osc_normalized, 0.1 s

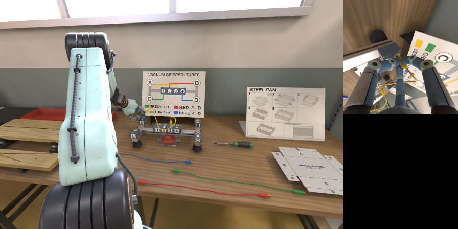R 664 160 133, 59 -35 -73, 63 -36 69, 8, tips 0 -9 144, 12 5 145, -13 4 145. Base. Camera -146 -159 578, 87 14 -47, 14 -99 -3

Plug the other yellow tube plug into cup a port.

[0.004, 0.005, -0.002, -0.039, -0.002, -0.001, 1.00, 0.000, 0.000, 0.000, 0.000, 0.000, 0.000, 0.000, 0.000, 0.000, 0.000, 0.000, 0.000]
